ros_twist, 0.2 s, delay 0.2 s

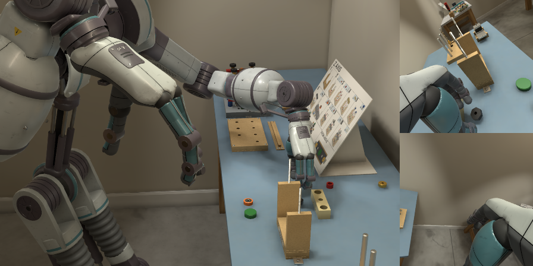R 470 -601 1352, 1 1 -100, 96 -26 1, 119, tips 21 -14 152, 30 130 154, 6 130 155. L 586 194 884, -2 1 -100, -48 88 2, 39, tips 21 -28 153, 34 -87 155, 9 -88 154. Base. Camera 742 -1220 1696, -28 86 -42, 96 29 -3

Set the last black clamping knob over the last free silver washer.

right_twist: {linear: {x: 0.000, y: 0.000, z: 0.000}, angular: {x: 0.00, y: 0.00, z: 0.00}}
right_gripper: {position: 0.119}
right_thumb: {thumb_x: 0.000, thumb_y: 0.000, thumb_z: 0.000}
right_index: {index_x: 0.000, index_y: 0.000, index_z: 0.000}
right_middle: {middle_x: 0.000, middle_y: 0.000, middle_z: 0.000}
left_twist: {linear: {x: 0.001, y: -0.006, z: -0.005}, angular: {x: 0.00, y: 0.00, z: 0.00}}
left_gripper: {position: 0.039}
left_thumb: {thumb_x: 0.000, thumb_y: 0.000, thumb_z: 0.000}
left_index: {index_x: 0.000, index_y: 0.000, index_z: 0.000}
left_middle: {middle_x: 0.000, middle_y: 0.000, middle_z: 0.000}
cmd_vel: {linear: {x: 0.000, y: 0.000}, angular: {z: 0.00}}
